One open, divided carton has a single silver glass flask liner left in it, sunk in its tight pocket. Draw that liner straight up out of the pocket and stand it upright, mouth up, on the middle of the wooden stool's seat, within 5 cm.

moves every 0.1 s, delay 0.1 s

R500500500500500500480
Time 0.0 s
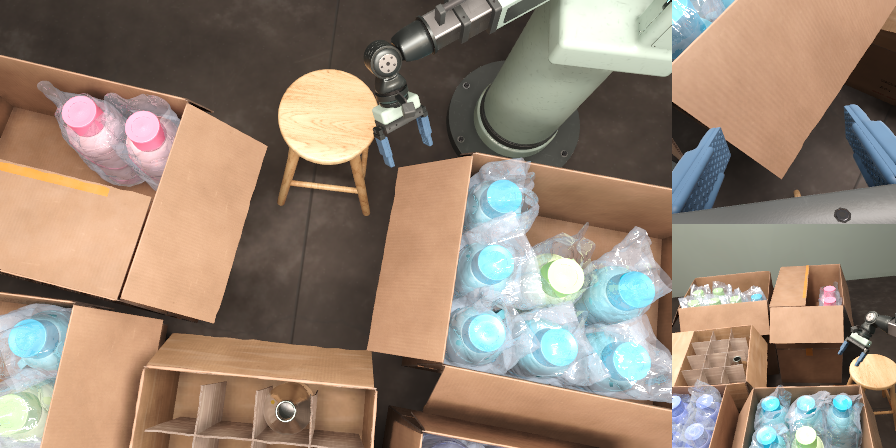C576 R545801364532571437415491448094e549756411

R498500495
R494500488500501500500
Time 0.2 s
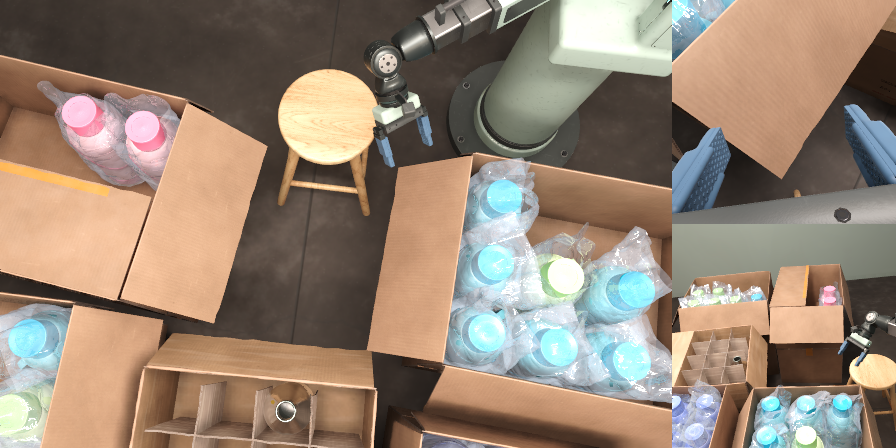C576 R545801364532571437415491448094e549756411

R488501478501503500500
R483501468502504500500
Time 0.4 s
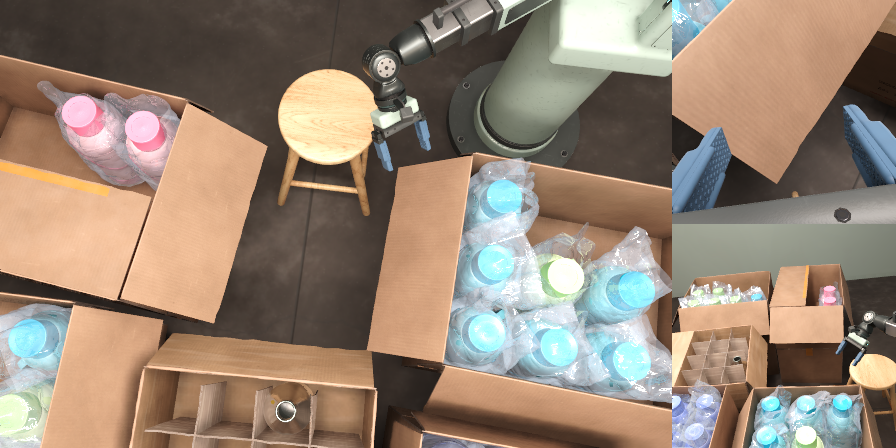C576 R544801360531571437415492449088e548756409

R479501460503505500500
R476501456503507499500
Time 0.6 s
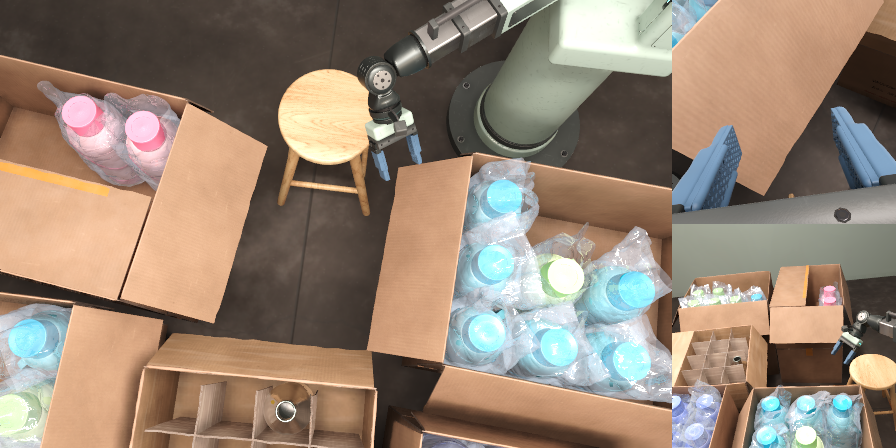C576 R540801352529572437413493451074e545756403

R474501453503508499500
R474501452503509500500
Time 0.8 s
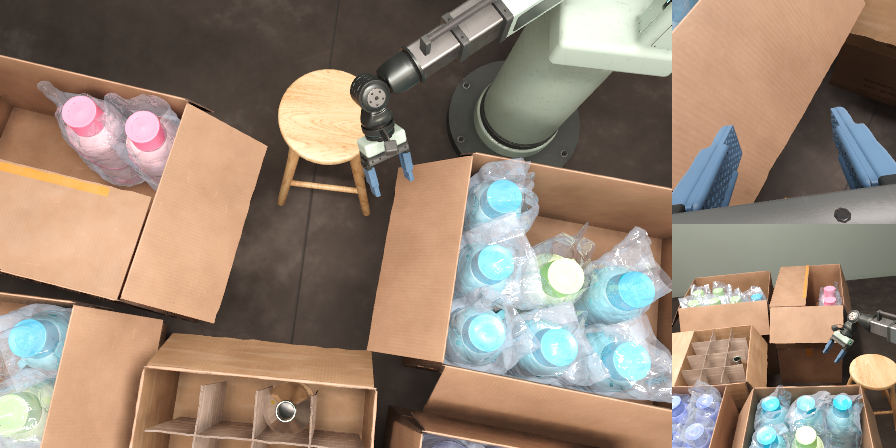C576 R536802345527574438411494455074e541756394

R475501452504510500500
R475501454504510500500
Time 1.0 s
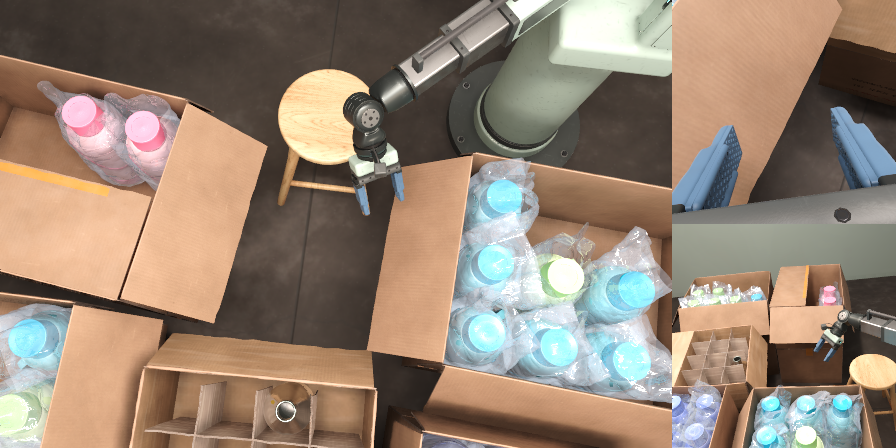C576 R529802332522576438408496462074e537756384

R474501453504510500500
R474501453504511500500
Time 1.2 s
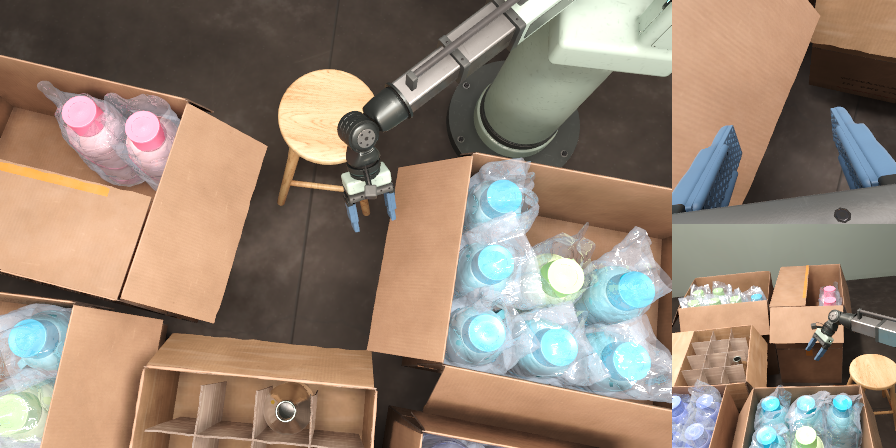C576 R523802321517578439405497469074e534755374

R474501452504511499500
R475501454504511499500
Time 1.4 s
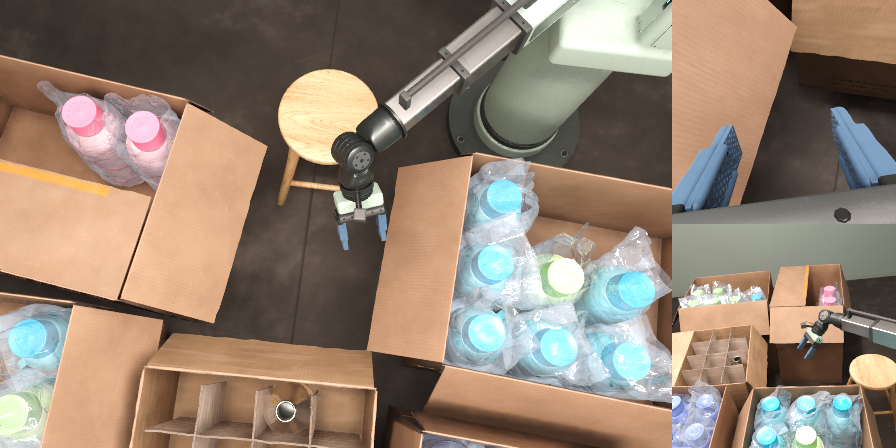C576 R518803311513580441403498477074e531754363

R474502453505512500500
R475502454505512500500
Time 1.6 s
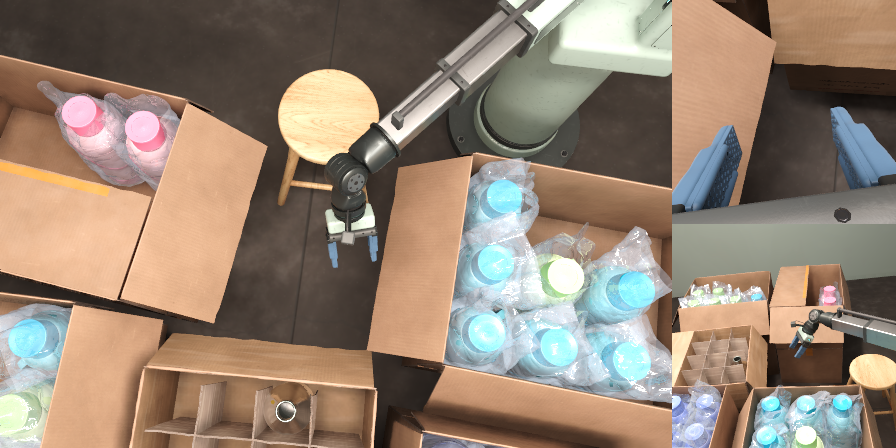C576 R513803301509581443401500485074e527754353

R474501452505511500500
R474501453504511500500
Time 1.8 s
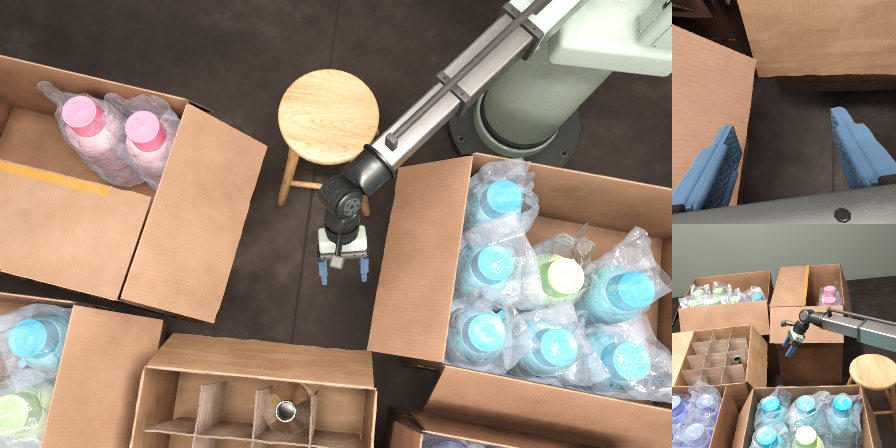C576 R507803290504584445400500494074e524753342

R474501453504511499500
R475501453504511499500
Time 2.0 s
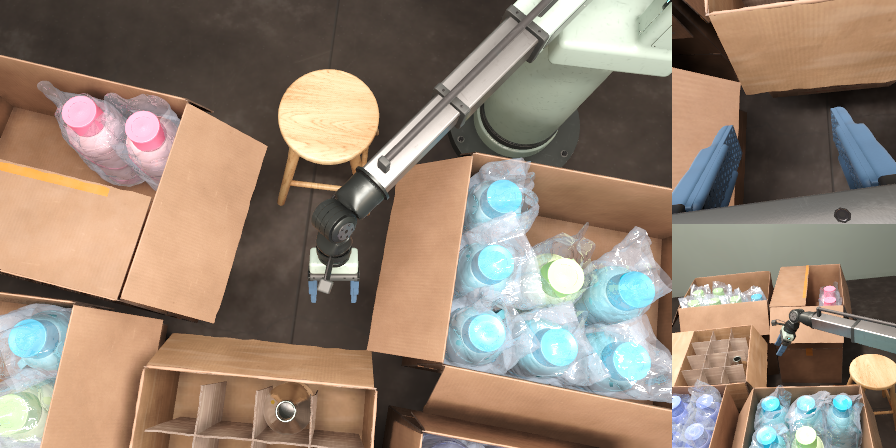C576 R501804280499585448400501502074e520753331

R475501454504511500500
R474501453504510500500
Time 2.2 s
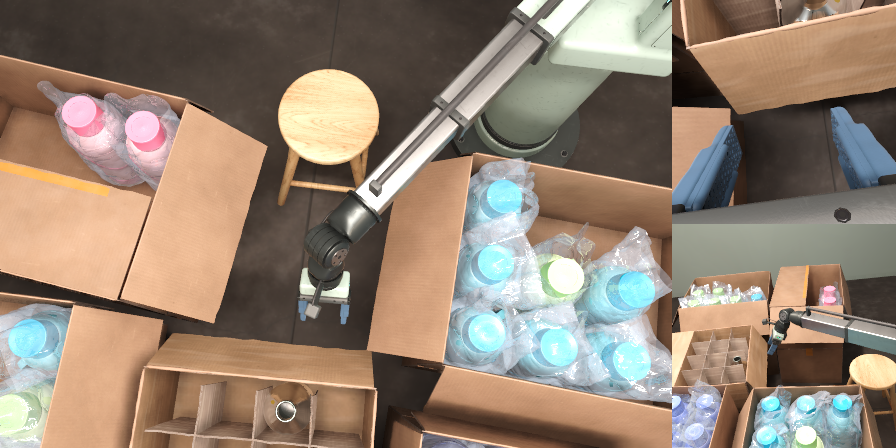C576 R496804270496587451401501511074e516752319

R475501454504509500500
R475501454504509500500
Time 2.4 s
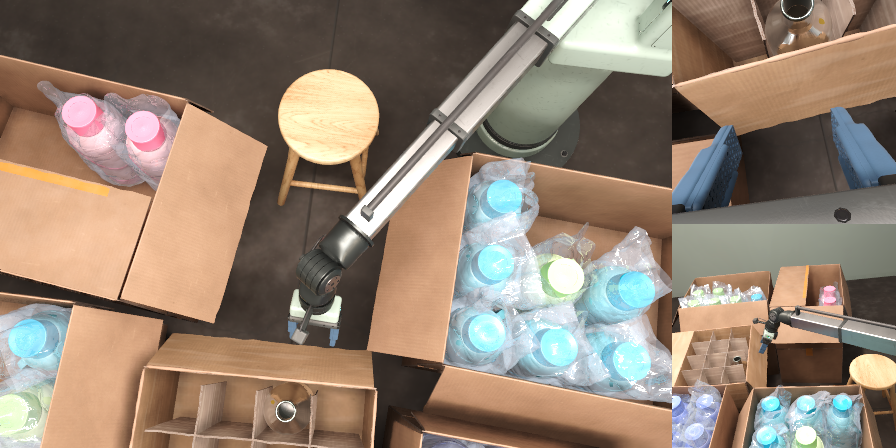C576 R491804259493589454402501518074e512751307

R476501454504508500500
R475501453503507500500
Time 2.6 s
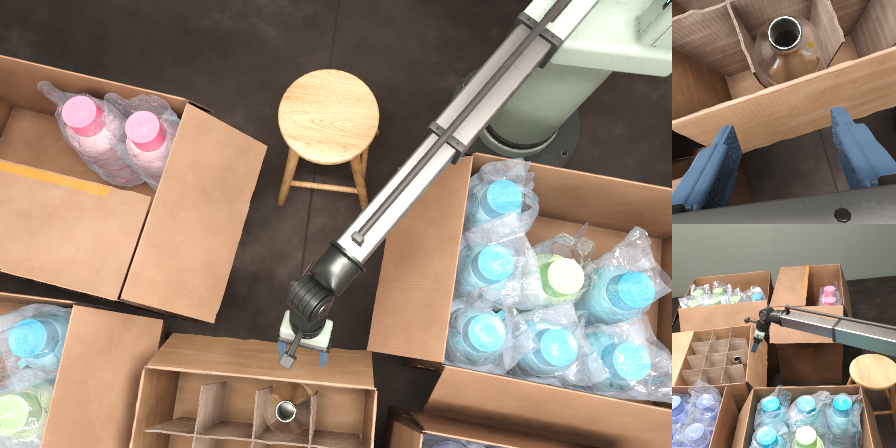C576 R486804249490590458403501524074e508751295

R476501455502506500500
R479501460502505500500
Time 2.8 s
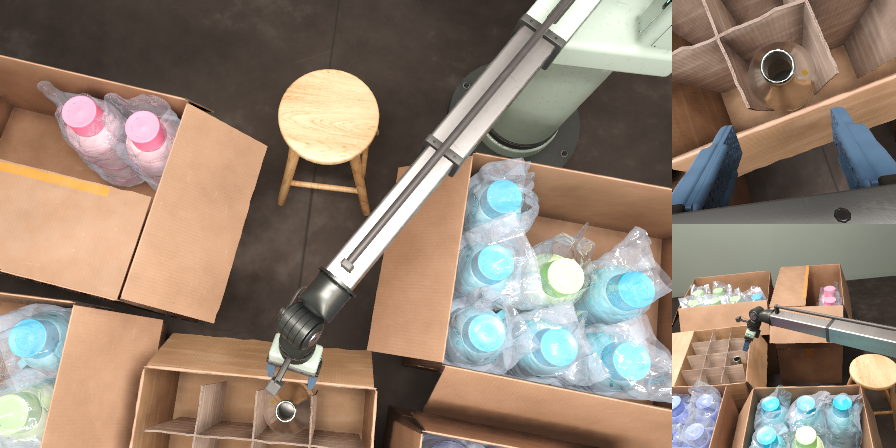C576 R481804241488591460404500528074e504751284

R484501468
R489500478500501500500
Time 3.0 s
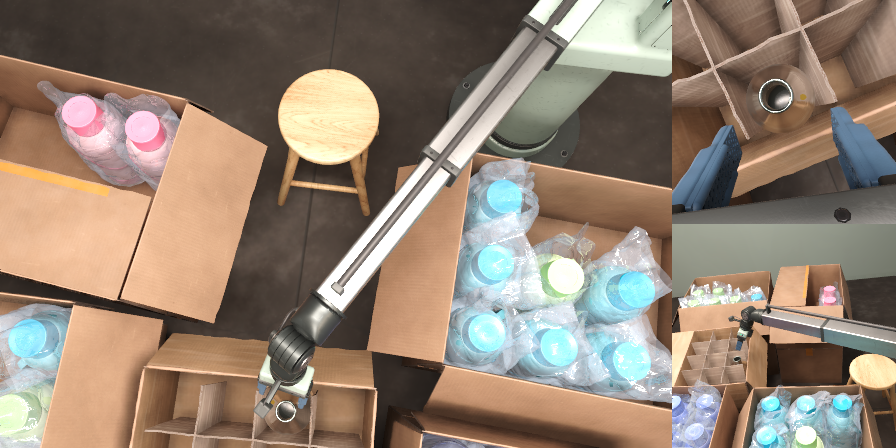C576 R476805230487592462405500532074e500751274

R493500488
hold
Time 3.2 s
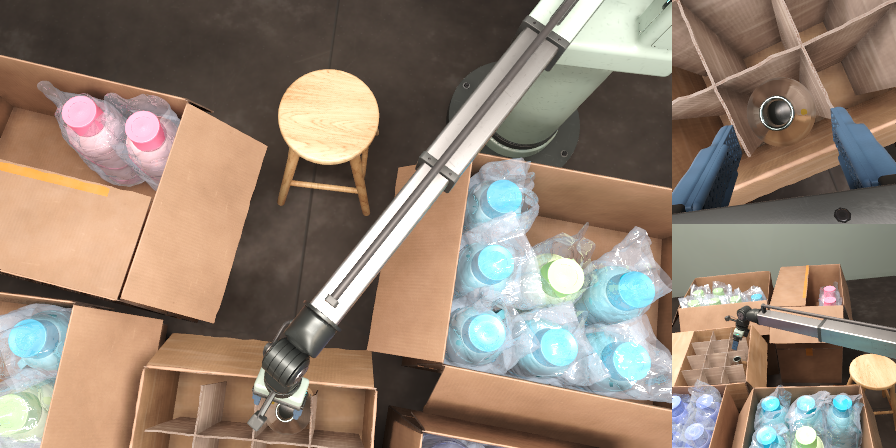C576 R474805226487592462406500533074e498751268

hold
hold
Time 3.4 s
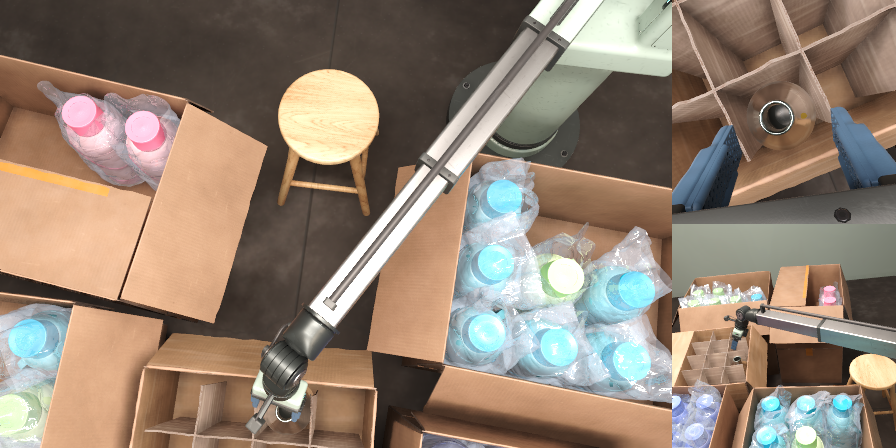C576 R474805226487592462406500533074e497751267

hold
R501506498
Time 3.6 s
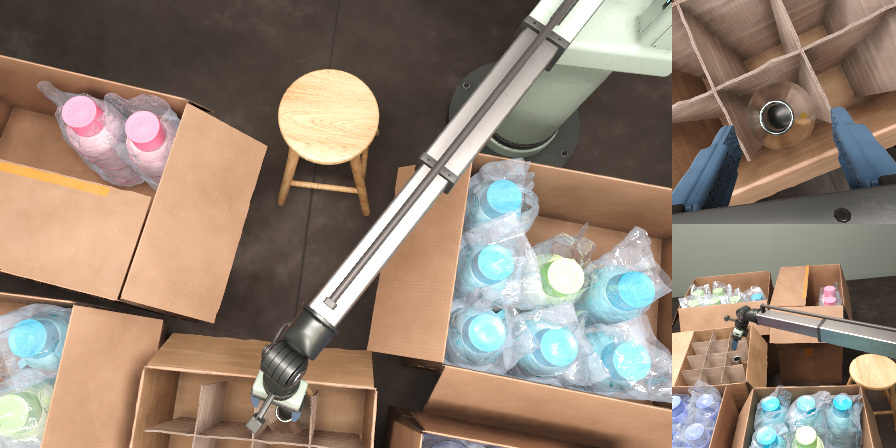C576 R474805226487592462406500533074e497751267

R502513496
R502523494
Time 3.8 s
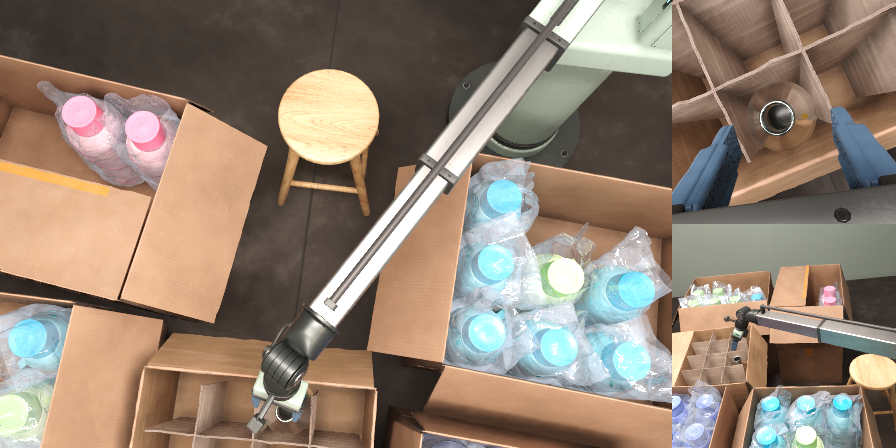C576 R474807225487591462406500533074e497752267

R503532493
R504539491
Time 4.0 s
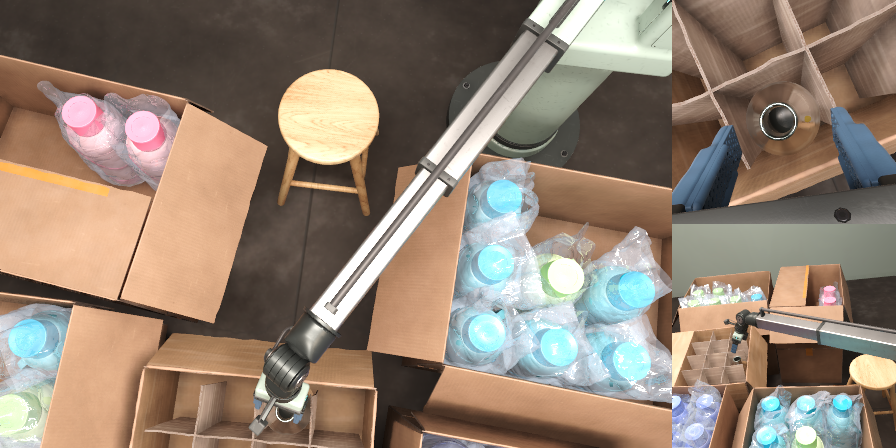C576 R474810225487592462406500533074e497756266

R504540491
R502538494
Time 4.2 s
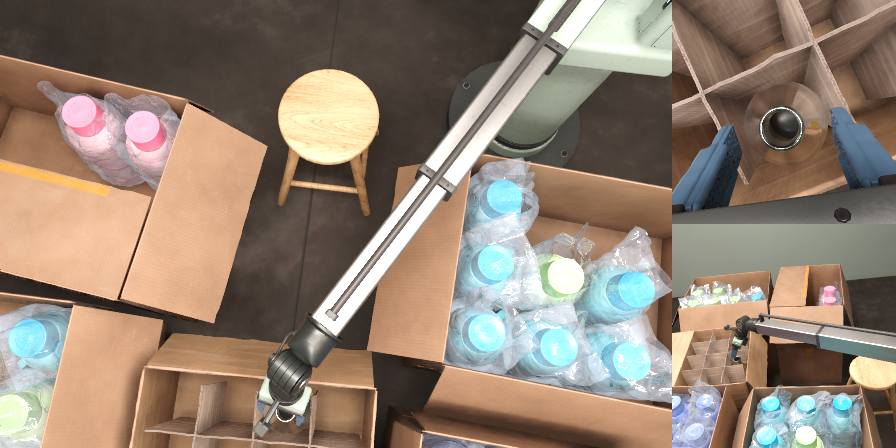C576 R475821222487592462406500533074e498763264

R501531498500500500486
R501523500
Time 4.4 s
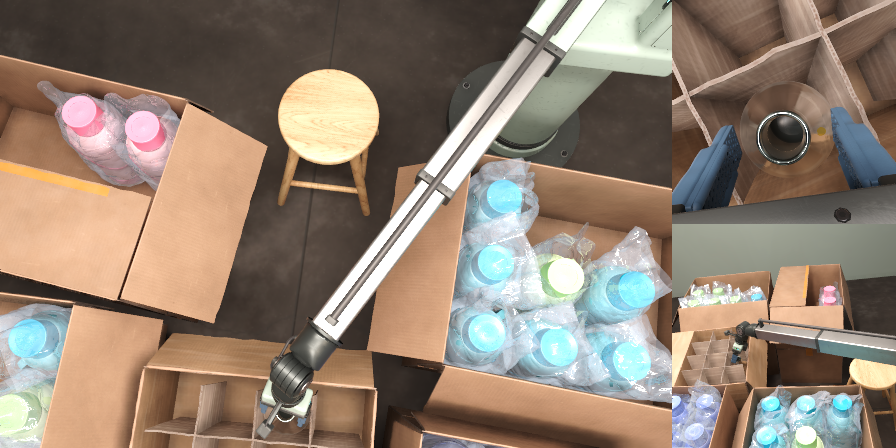C576 R476827221487592462406500533074e498771263

R501515500500500500460
R500508500500500500460
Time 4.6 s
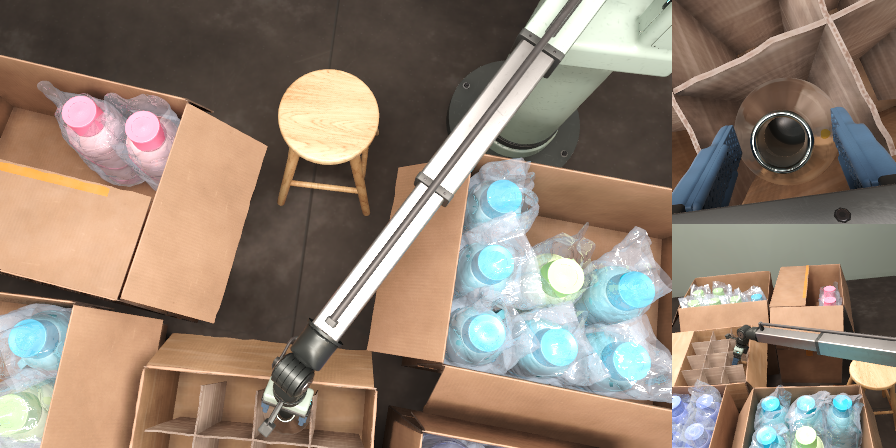C576 R476833221487592462406500533074e499776263

R500504500500500500460
R500501500500500500460
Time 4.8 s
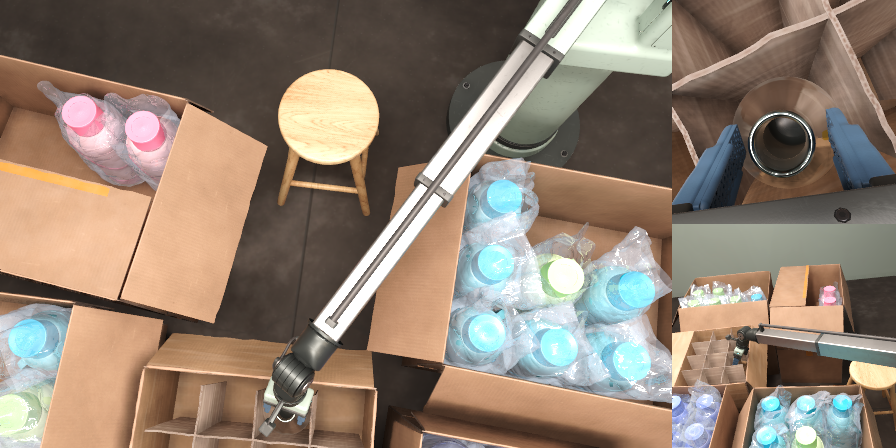C576 R476835221487592462406500533067e499778263

R500500500500500500460
R500500500500500500460
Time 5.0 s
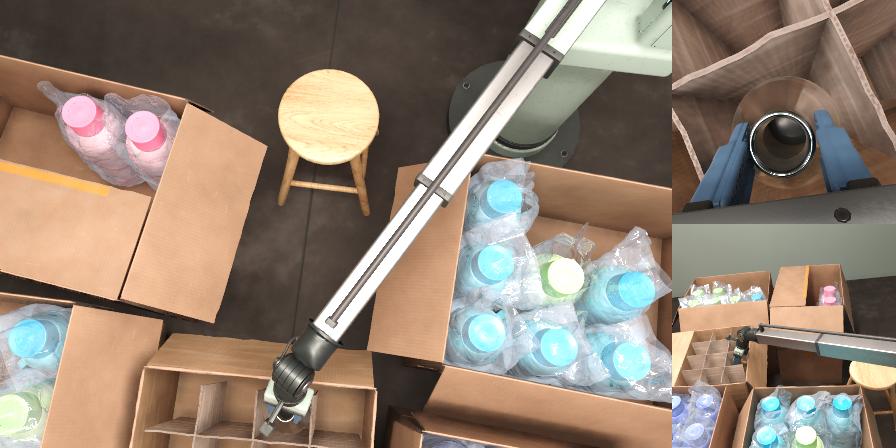C576 R476835221487592462406500533046e499778263

R500500500500500500490
R500500500500500500490
R500500500500500500490
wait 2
R500491500
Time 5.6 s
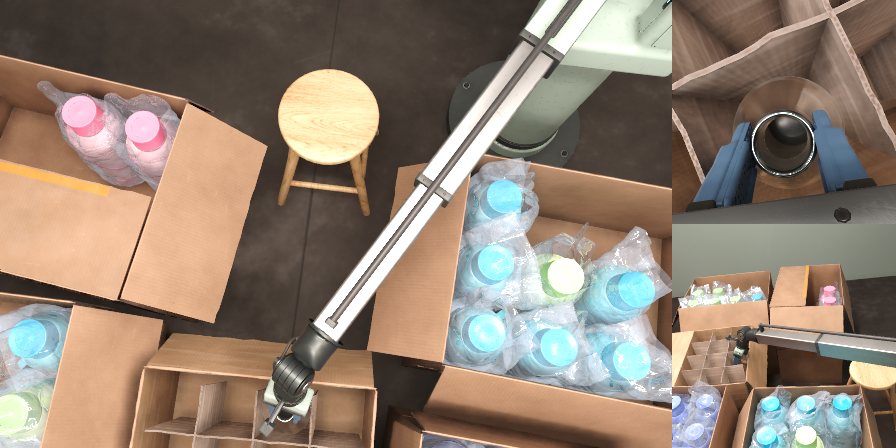C576 R476835221487592462406500533046e499778263

R500481500
R500465500
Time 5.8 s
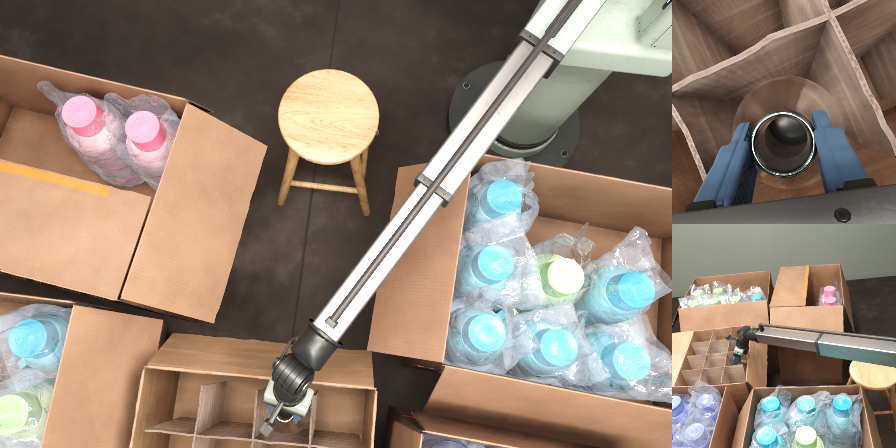C576 R476833221487592462406500533046e499777263

R500454500
R500445500
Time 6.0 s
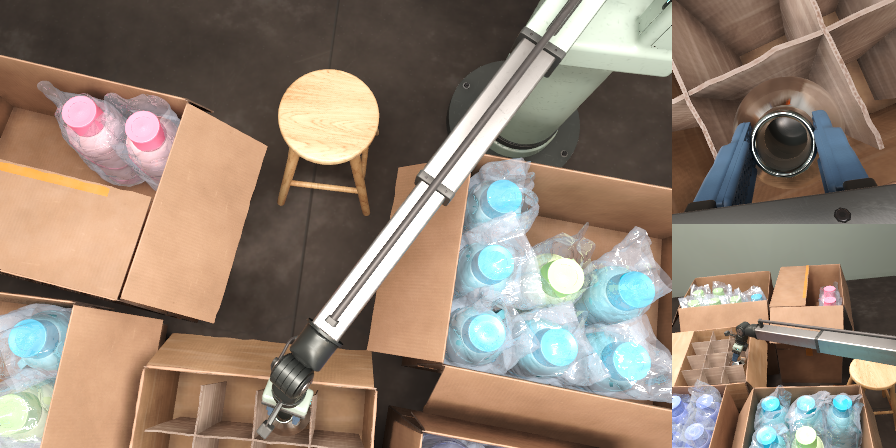C576 R476825221487592462406500533046e499771263

R500444500
R500442500
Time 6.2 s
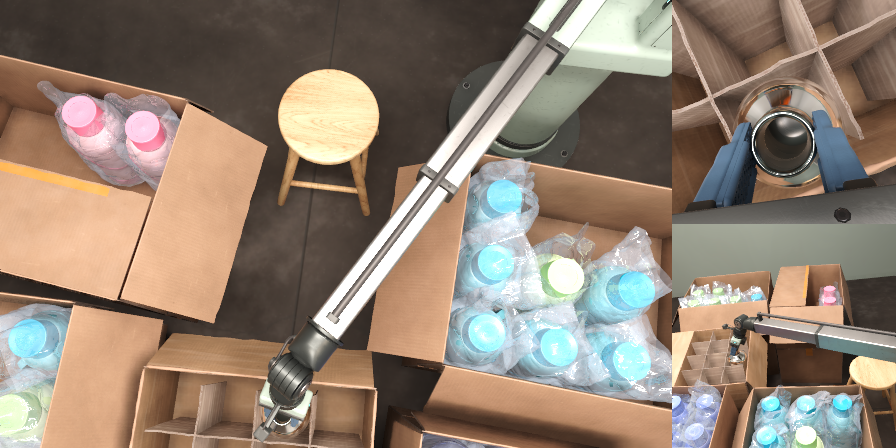C576 R476813221487592462406500533046e499761263

R500443500
R500442500
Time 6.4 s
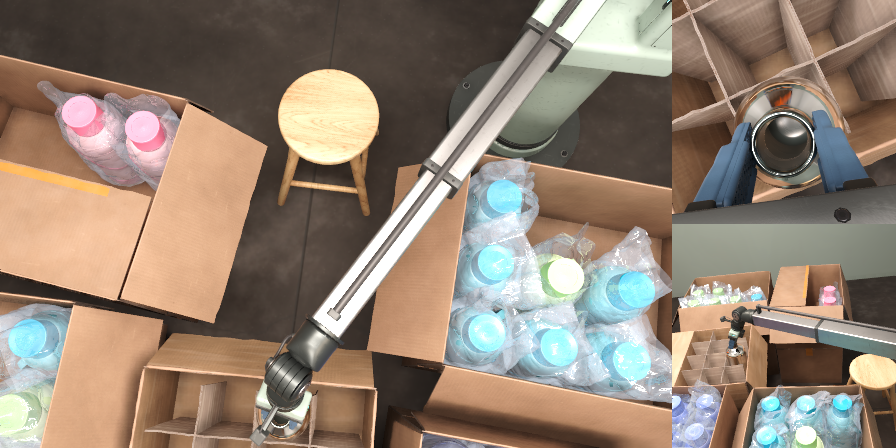C576 R476801221487592463406500533046e499750263

R500443500
R500441500
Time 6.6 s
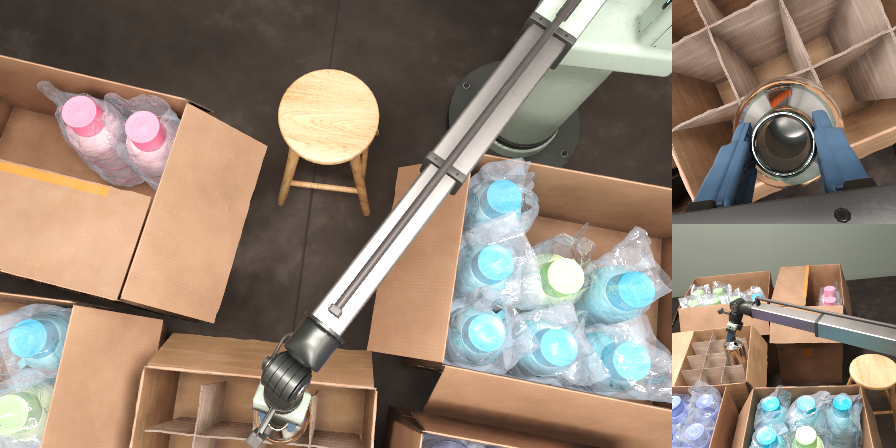C576 R476788221487592462406500533046e499739263

R500442500
R500444500
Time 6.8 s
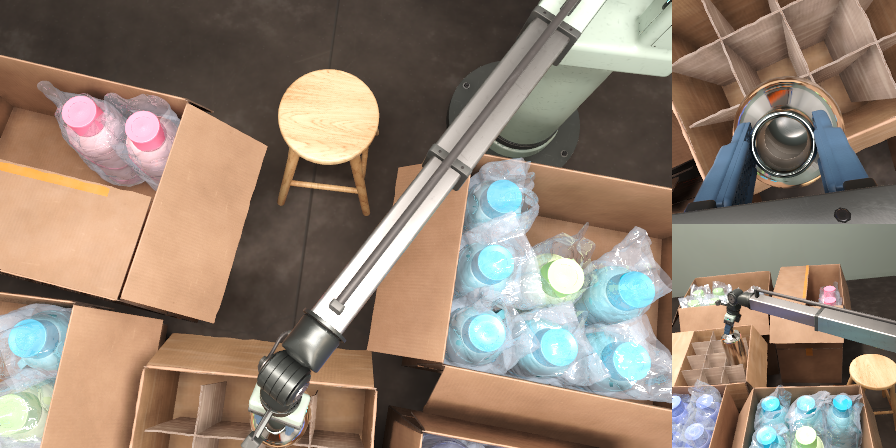C576 R476776221487592463406500533046e499727263

R500443500
R500444503
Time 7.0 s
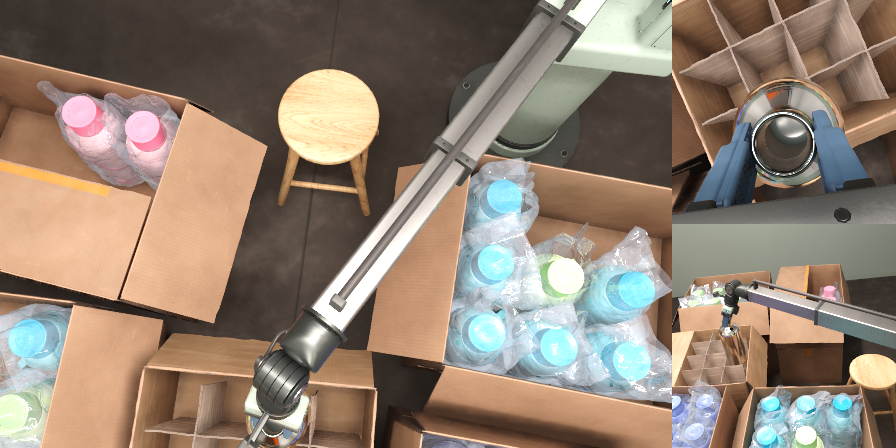C576 R476764221487592462406500533046e499716263

R501445509
R503459526499502500500
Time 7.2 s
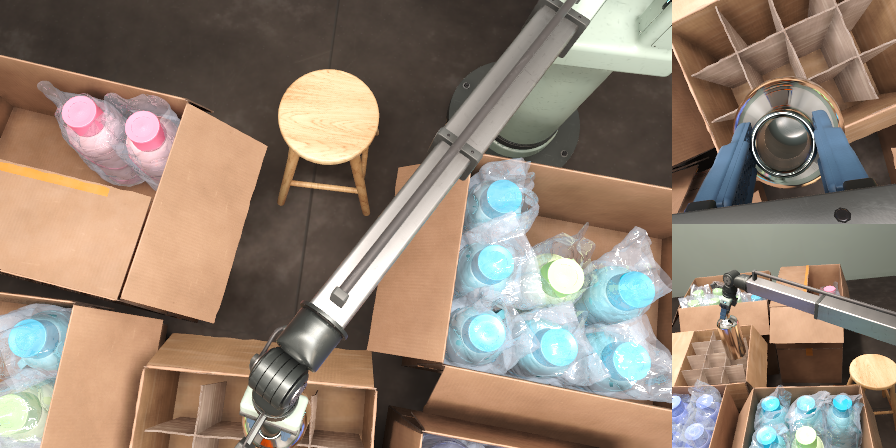C576 R476751222487592462406500533046e499705263

R505472542499503500500
R506485553500503500500
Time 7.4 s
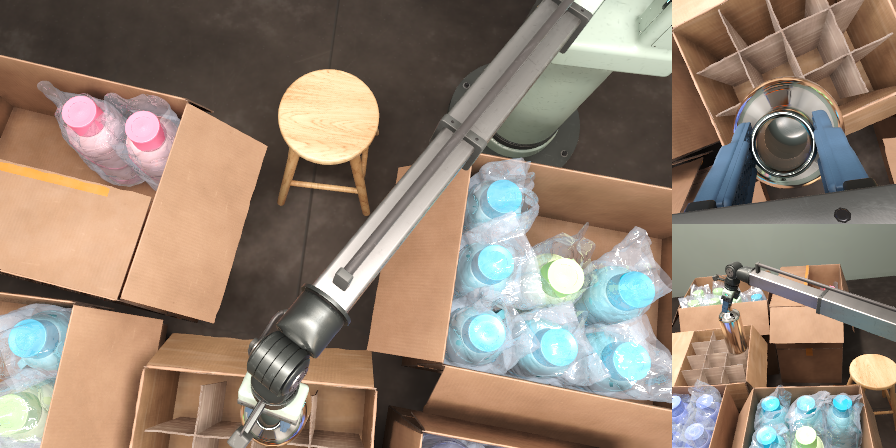C576 R476745227486592462406500534046e499696268

R506492555500503500500
R506497558500504500500
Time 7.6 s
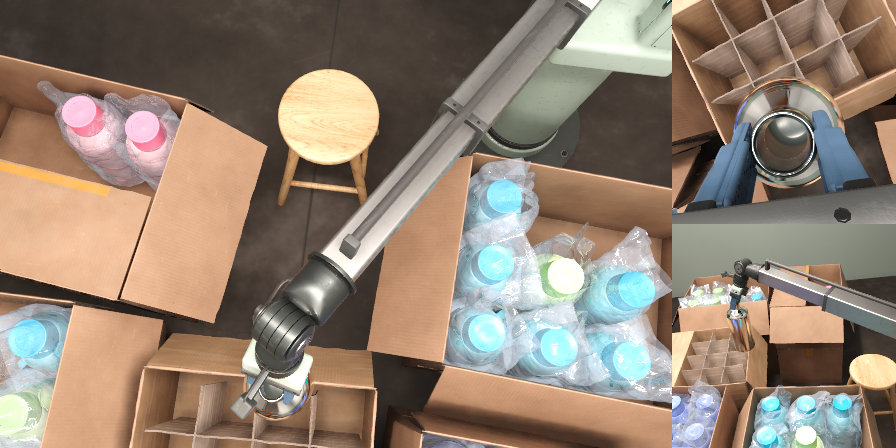C576 R478741241485592462407500537046e501693278

R506499557500505500500
R505499557500505500500
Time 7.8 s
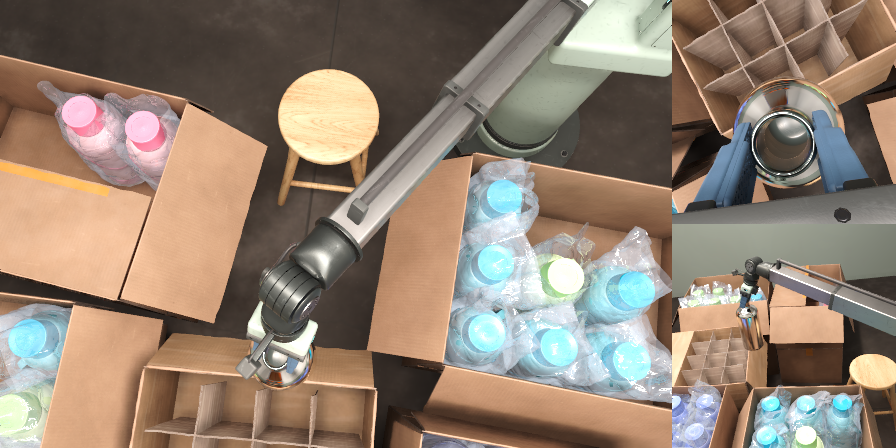C576 R479741253484591463408500540046e504693290

R506499555500505500500
R506499557500506500500
